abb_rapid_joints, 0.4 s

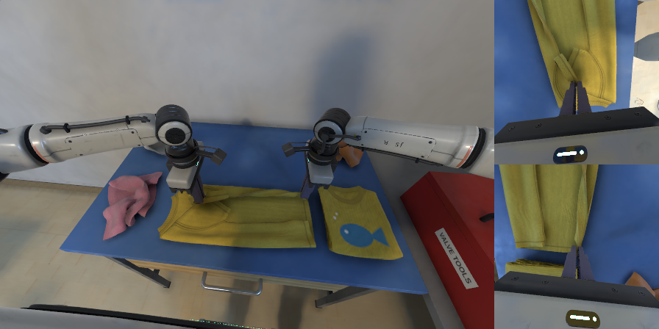R joints 84 30 -100 89 -96 77 -30, 488 -140 812, 0 -1 -100, 100 0 0, 5. L joints 76 43 -88 109 78 -87 -25, 426 177 838, 0 0 -100, -100 0 0, 5. Torso joints 350. Base. Head 6 49. Camera 148 8 1317, 66 7 -75, 10 -99 0
T_ROB_R: MoveAbsJ [83.8,30.5,-100.0,89.4,-95.5,77.1,-29.8], vmax, fine, tool0;
T_ROB_R: g_MoveTo 4.7;
T_ROB_L: MoveAbsJ [76.2,43.4,-87.5,108.5,78.1,-86.7,-24.9], vmax, fine, tool0;
T_ROB_L: g_MoveTo 4.6;
Set_torso [350.4];
Set_base [0.0,0.0,0.0];
Set_head [5.8,48.7];

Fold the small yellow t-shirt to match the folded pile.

T_ROB_R: MoveAbsJ [83.5,30.8,-100.2,90.1,-95.9,76.8,-29.3], vmax, fine, tool0;
T_ROB_R: g_MoveTo 6.2;
T_ROB_L: MoveAbsJ [73.4,44.5,-89.0,111.4,75.0,-84.6,-22.7], vmax, fine, tool0;
T_ROB_L: g_MoveTo 6.2;
Set_head [5.6,48.7];
